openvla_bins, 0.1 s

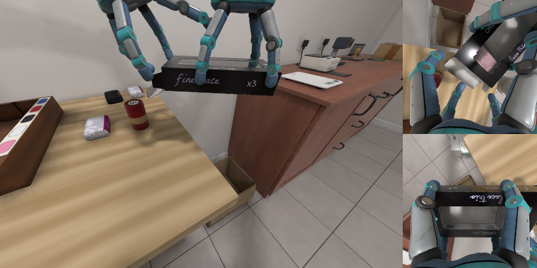R 53 -114 236, -2 77 64, -67 -49 56, 126, tips 0 -72 122, 73 0 122, 0 73 122, -73 0 122. L -71 -125 232, 32 74 59, 94 -21 -25, 106, tips 0 98 105, 63 0 123, 0 -21 123, -63 0 123. Base. Camera 215, 0 -78 -62

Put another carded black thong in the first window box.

128 128 128 128 128 128 234 128 128 128 128 128 128 128 128 127 128 128 128 113 122 129 129 123 128 215 128 128 128 128 128 128 128 128 128 128 128 128 128 128 128
